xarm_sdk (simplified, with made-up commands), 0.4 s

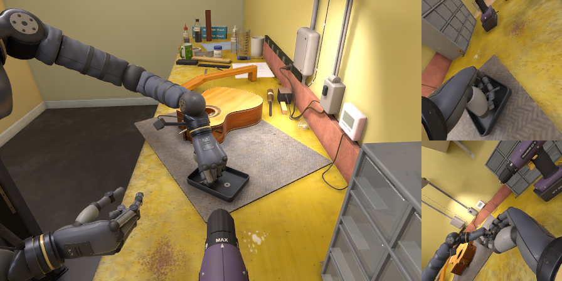R 582 78 141, -21 98 0, 98 21 0, 14, tips 15 26 124, 15 67 126, 6 43 75, -10 41 66, -22 39 60. L 604 308 4, 4 -2 -100, -83 56 -4, 0, tips 18 -37 105, 19 -53 107, 7 -44 66, -10 -40 58, -21 -40 53. Camera 925 -146 495, -47 70 -53, 84 53 -4
right.set_servo_cartesian([581.6, 78.2, 141.3, -116.3, -89.8, 38.6])
right.set_gripper_position(127)
right.move_thumb(15.5, 25.9, 124.1)
right.move_index(14.9, 67.3, 125.7)
right.move_middle(6.1, 43.2, 74.6)
right.move_ring(-9.7, 40.6, 66.0)
right.move_little(-21.6, 38.5, 59.7)
left.set_servo_cartesian([604.2, 308.0, 4.0, -177.4, 0.0, -123.8])
left.set_gripper_position(0)
left.move_thumb(17.6, -37.0, 105.1)
left.move_index(19.2, -53.3, 107.1)
left.move_middle(6.7, -43.6, 65.7)
left.move_ring(-9.7, -40.1, 58.4)
left.move_little(-21.4, -40.5, 52.9)

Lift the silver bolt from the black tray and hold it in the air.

right.set_servo_cartesian([581.8, 78.5, 141.2, -116.2, -89.8, 38.5])
right.move_thumb(15.3, 25.5, 124.6)
right.move_index(14.7, 67.2, 125.7)
right.move_middle(6.0, 42.7, 74.3)
right.move_ring(-9.8, 40.7, 66.1)
right.move_little(-21.4, 38.4, 59.7)
left.set_servo_cartesian([603.7, 308.0, 26.8, -177.5, 0.0, -123.8])
left.move_thumb(18.6, -41.0, 104.1)
left.move_index(20.0, -49.1, 105.4)
left.move_middle(6.7, -44.8, 62.6)
left.move_ring(-9.7, -40.9, 56.9)
left.move_little(-21.4, -41.5, 50.9)
